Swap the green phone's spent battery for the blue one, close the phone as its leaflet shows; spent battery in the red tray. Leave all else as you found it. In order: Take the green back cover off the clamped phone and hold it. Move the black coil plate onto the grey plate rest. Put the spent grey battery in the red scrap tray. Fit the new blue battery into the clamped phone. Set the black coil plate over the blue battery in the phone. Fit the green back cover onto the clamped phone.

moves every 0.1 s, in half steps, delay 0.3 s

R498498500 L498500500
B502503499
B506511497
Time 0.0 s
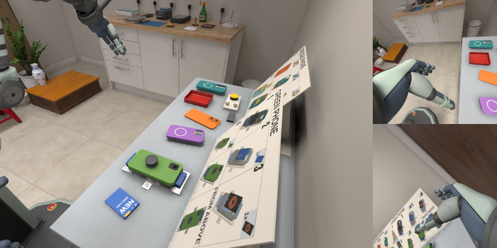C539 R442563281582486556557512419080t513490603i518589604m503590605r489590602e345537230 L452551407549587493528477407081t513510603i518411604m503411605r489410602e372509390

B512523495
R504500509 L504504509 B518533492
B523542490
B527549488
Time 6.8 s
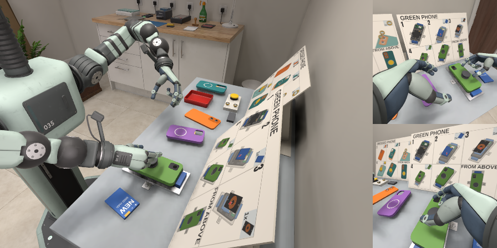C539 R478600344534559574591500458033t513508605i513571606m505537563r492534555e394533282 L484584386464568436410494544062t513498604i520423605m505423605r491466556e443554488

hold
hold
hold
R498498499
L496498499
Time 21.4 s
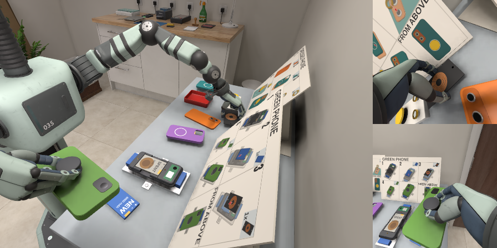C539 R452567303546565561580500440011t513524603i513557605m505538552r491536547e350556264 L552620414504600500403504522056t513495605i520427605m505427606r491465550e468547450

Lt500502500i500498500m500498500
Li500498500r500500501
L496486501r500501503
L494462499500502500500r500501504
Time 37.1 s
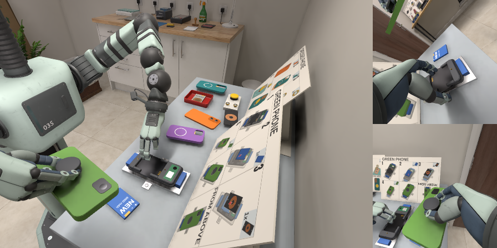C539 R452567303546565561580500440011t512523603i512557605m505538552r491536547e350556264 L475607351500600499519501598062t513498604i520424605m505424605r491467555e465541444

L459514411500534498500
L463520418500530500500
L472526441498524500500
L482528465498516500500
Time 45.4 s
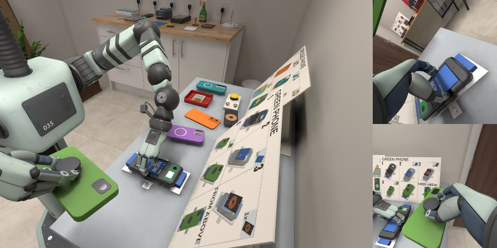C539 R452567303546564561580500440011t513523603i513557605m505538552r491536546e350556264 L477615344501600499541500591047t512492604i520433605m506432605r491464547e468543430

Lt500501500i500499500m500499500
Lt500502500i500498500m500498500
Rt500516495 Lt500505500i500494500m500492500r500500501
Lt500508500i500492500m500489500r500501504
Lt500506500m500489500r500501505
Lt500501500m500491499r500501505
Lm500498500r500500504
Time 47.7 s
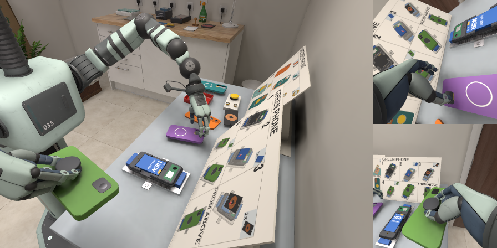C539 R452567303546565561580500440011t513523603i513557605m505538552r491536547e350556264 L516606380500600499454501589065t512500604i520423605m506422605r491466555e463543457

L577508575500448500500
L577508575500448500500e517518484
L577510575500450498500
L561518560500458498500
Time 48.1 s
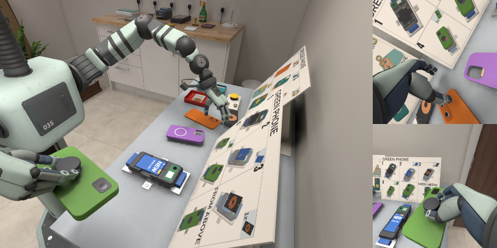C539 R452567303546565561580500440011t513523603i513557605m505538552r491536547e350556264 L533608397501600499422502562065t512500604i520423605m506422605r491466555e463544459

L540528540501470498500
L519524520502482500500
hold
hold
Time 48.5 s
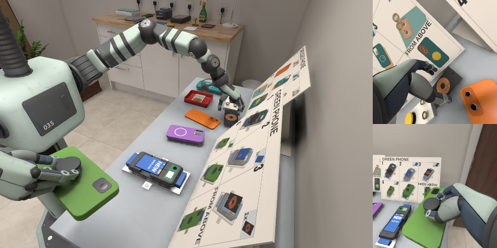C539 R452567303546565561580500440011t513523603i513557605m505538552r491536547e350556264 L550611412502600499405502530065t512500604i520423605m506422605r491466555e467548455

L496498501
hold
L498504500
L500516498
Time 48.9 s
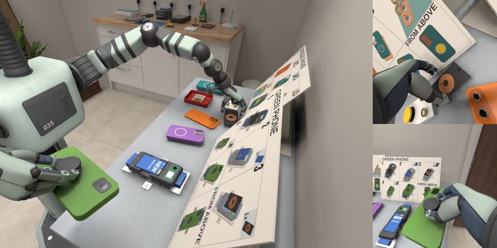C539 R452567303546565561580500440011t513523603i513557605m505538552r491536547e350556264 L552614414502600500403502523065t512500604i520423605m506422605r491466555e468550453

L500526498500502500500
L498526499
L498520500
L498510500
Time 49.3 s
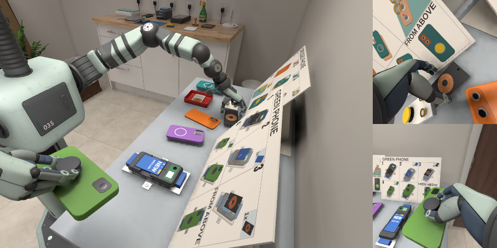C539 R452567303546565561580500440011t513523603i513557605m505538552r491536547e350556264 L552615414502600500403502523065t512500604i520423605m506422605r491466555e468551453

hold
hold
hold
hold
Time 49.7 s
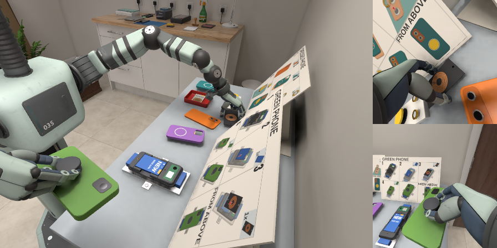C539 R452567303546565561580500440011t513523603i513557605m505538552r491536547e350556264 L552620414502600500403502524065t512500604i520423605m506422605r491466555e469553453

L498498500
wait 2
Lt501498500i500503500m500503500
L498498500498500500500t501495500i500505500m500505500
Li500505500m500505500
Lt500495500i500504500m500505500
Lt500498500i500501500m500501500
Lt500495500i500503500m500502500r500500499
Lr500500497
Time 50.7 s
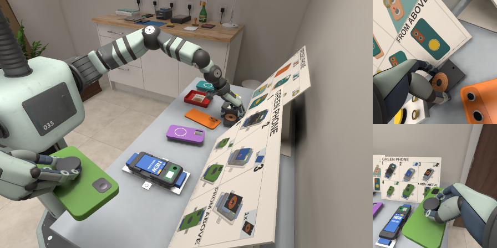C539 R452567303546565561580500440011t513523603i513557605m505538552r491536547e350556264 L552620413502600499403502524056t513496604i520427605m506427605r491466555e469553453

Lt500494500i500504500m500503500
hold
Lr500500498
L498490500
L496480501
L496472501
L498470500
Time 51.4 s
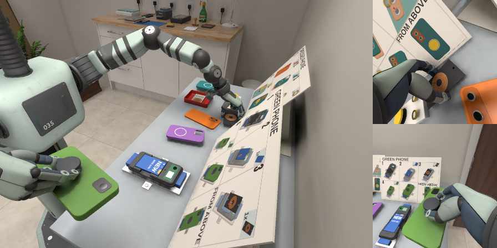C539 R452567303546565561580500440011t513523603i513557605m505538552r491536547e350556264 L552620413502600499403502524055t513495604i520428605m506427605r491466552e469553453

L498478500
hold
hold
hold
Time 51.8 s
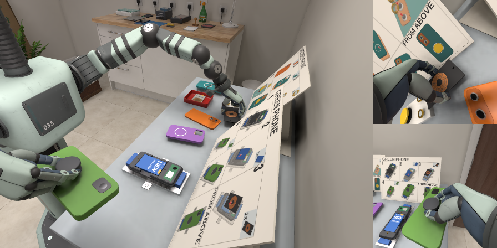C539 R452567303546565561580500440011t513523603i513557605m505538552r491536547e350556264 L552615413502600499403502524055t513495604i520428605m506428605r491466551e468550453

hold
L485482487500508500500
L467466473500520500500
L446464453500536500500
L428474437500546500500
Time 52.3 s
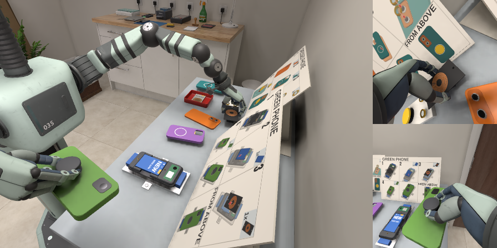C539 R452567303546565561580500440011t513523603i513557605m505538552r491536547e350556264 L552614413501600499403502524055t513495604i520428605m506428605r491466551e468550453

L422482430500550500500e488490517
L422488428500552500500e494496510
L422490428500554500500
L420490428500554500500
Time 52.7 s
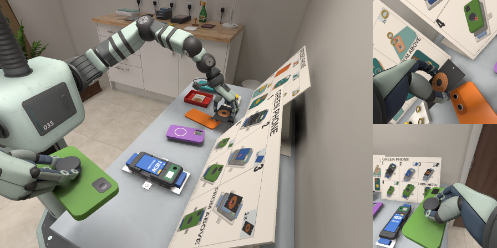C539 R452567303546565561580500440011t513523603i513557605m505538552r491536547e350556264 L539607402501600499414502550055t513495604i520428605m506428605r491466551e464545457

L419492426500552500500
L420496428500552500500
L422500428500552500500
L422502428500552502500
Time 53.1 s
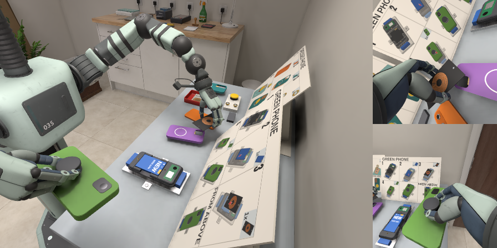C539 R452567303546565561580500440011t513523603i513557605m505538552r491536547e350556264 L522605386501600499441502580055t513495604i520428605m506428605r491466551e462543458

L422504428500552502500t501494500r500499499e514502464
L420506428498552500500
L420508430498552500500
L422506430500552500500
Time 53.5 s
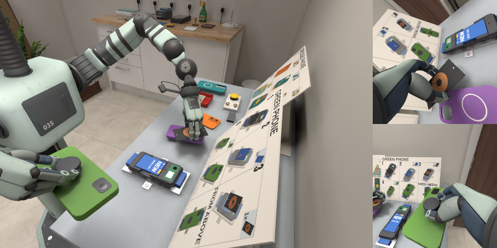C539 R452567303546565561580500440011t513523603i513557605m505538552r491536547e350556264 L505606370500600499476501597055t513495604i520428605m506428605r491466551e463541453

L422504428500550500500
L424506431498548500500
L443516450498538500500
L465526473500524500500
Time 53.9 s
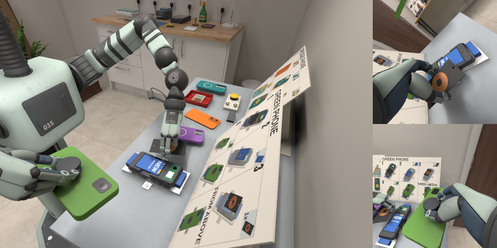C539 R452567303546565561580500440011t513523603i513557605m505538552r491536547e350556264 L488607354500600499516501599055t513495604i520428605m506428605r491465550e466541443

L483518490500512500500
hold
L499500504498500500500
hold
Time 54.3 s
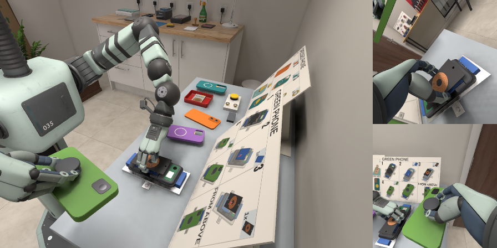C539 R452567303546564561580500440011t513523603i513557605m505538552r491536547e350556264 L477611344499600499540501592055t513495604i520428605m506428605r491465550e467542431

hold
hold
hold
hold
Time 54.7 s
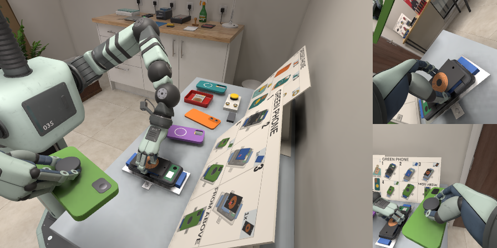C539 R452567303546564561580500440011t513523603i513557605m505538552r491536547e350556264 L477612344499600498540502592055t513495604i520428605m506428605r491465550e468542431

L501498504
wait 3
L499502502
L499506502500502498500
L499510504
L499510504500502500500
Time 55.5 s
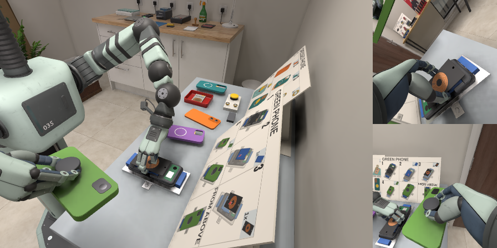C539 R452567303546564561580500440011t513523603i513557605m505538552r491536547e350556264 L477612344499600498540502592055t513495604i520428605m506428605r491465550e468542431

L499508502
hold
hold
hold
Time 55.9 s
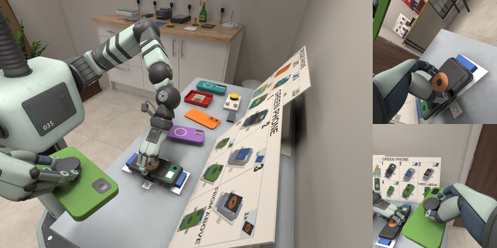C539 R452567303546564561580500440011t513523603i513557605m505538552r491536547e350556264 L477614344499600498541502591055t513495604i520428605m506427605r491465550e468543431

L499500502t500497500i500502500m500501500
Lt501500500i500500501m500501500
Lt500501500i500499500m500499500
Li500499500
Lt500501500i500499499m500498500
Lt500501500i500498500m500498500
Lt500503500i500497500m500496500
Li500496500m500497500r500500501
Lt500502500i500498500r500501503
Lr500501504
L499490502t499500500r500501504
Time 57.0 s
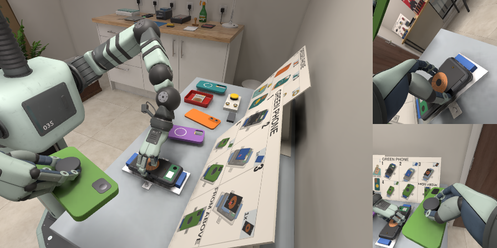C539 R452567303546564561580500440011t513523603i513557605m505538552r491536547e350556264 L477614344499600498541502591061t513498604i520424605m506424605r491465550e468543430

L499476502
L499468502
L499468502
L499476502
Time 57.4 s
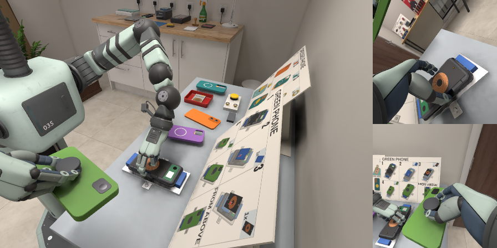C539 R452567303546564561580500440011t513523603i513557605m505538552r491536547e350556264 L477613344499600498542502591064t513499604i520423605m506423605r491466554e468543431

L499488502
hold
hold
R511514520500498500500e516498496 L500484518497488507500
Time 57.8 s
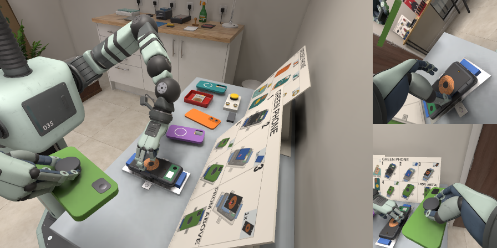C539 R452567303546564561580500440011t513523603i513557605m505538552r491536547e350556264 L477607344499600498541502591064t512499604i520423605m506423605r491466555e466540431

R522530540501494498500e529500493 L504472534495476513500e504510554
R534542558503492497500e539496493 L507470550490464521500
R540548567503490495500 L507474558490456527500
R543552570503490495500t501518495i504476490 L506474562490452529500
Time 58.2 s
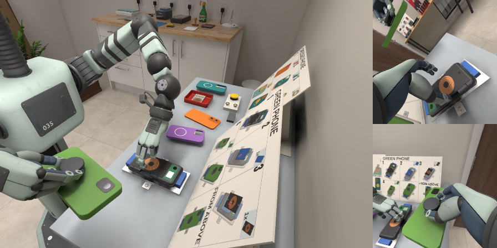C539 R454570305545564562581500441011t513523603i513557605m505538552r491536547e351556264 L477605346496600497536504593064t512499604i520423605m506423605r491466555e466540433

R541554569505490497500t501521494i505473488 L504474561490452527500
R540554567505490497500t502524492i505471486 L504476561488452527500
R542554566505490495500t501525491i504469485 L504476561488452529500
R542554566505490495500 L504476563488454529500
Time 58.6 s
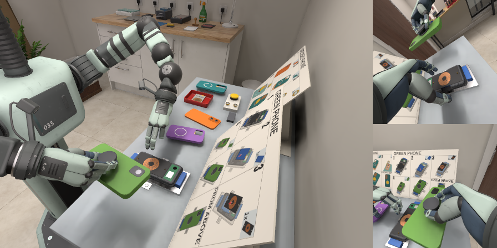C539 R463581319542561567585499447011t513523603i514557605m505538552r491536547e361553263 L479599358480597486501515599064t512499604i520423605m506423605r491466555e466545452

R542554564503490495500 L504476561490454529500
R539554561503490497500 L504476561490452529500
R533556554503492497500 L502476561490452527500
R520552534503496497500 L502476561490454527500
